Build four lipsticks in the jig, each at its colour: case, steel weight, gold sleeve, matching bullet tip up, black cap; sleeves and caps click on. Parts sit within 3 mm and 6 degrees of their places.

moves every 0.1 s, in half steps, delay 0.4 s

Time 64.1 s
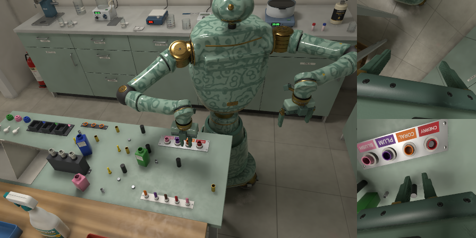C544 R488721435500600500597500476025e424670473 L606708446500600500599500511110e669651481

R407508440
R407510440
R407514440
R409518439
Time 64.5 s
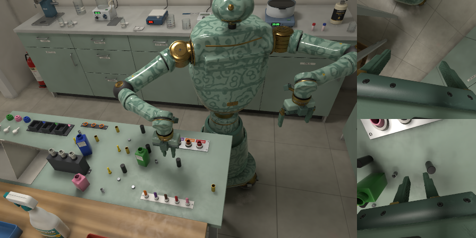C544 R466721421501600500597500476030e421668477 L606708446500600500599500511110e669651481

R413524441
R420530447
R435536457
R458538471
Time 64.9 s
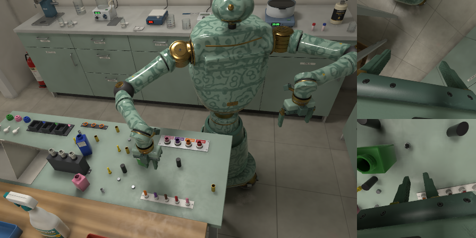C544 R447723408501600500597499476030e422669476 L606708446500600500599500511110e669651481

R479532486
R494518495
hold
hold
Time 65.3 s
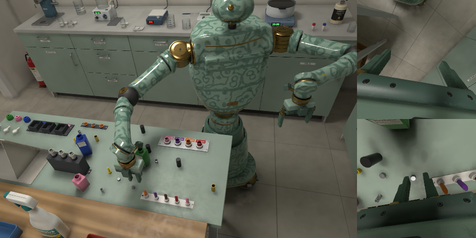C544 R432728398501600501597499476030e428672469 L606708446500600500599500511110e669651481

hold
R501512502
R501522502
R501520502
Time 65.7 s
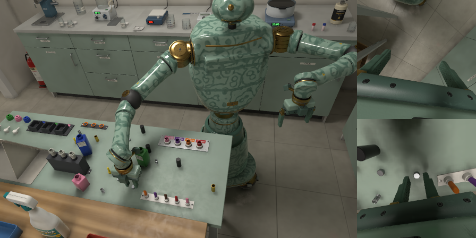C544 R428733395500600500597500476030e430674467 L606708446500600500599500511110e669651481

R500510500500500500470
R500504500
R501502502
R501502502
